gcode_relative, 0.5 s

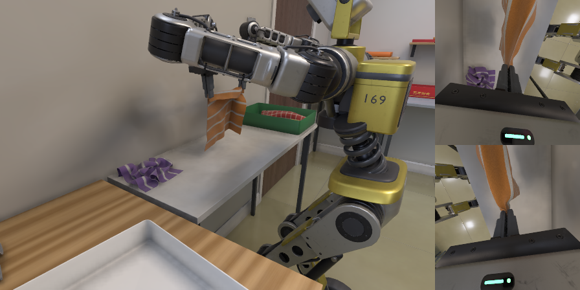R 422 -108 258, 0 17 -99, 100 3 1, 3. L 414 110 257, 1 -17 -99, -100 -3 0, 3. Base. Camera -150 805 413, 57 -75 -35, -79 -61 1

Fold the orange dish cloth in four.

T1 G91 G1 X-45.6 Y-64.9 Z8.6 A0.0 B0.0 C0.0 S0.0
T2 G91 G1 X-44.6 Y-62.6 Z9.1 A0.0 B0.0 C0.0 S5.1
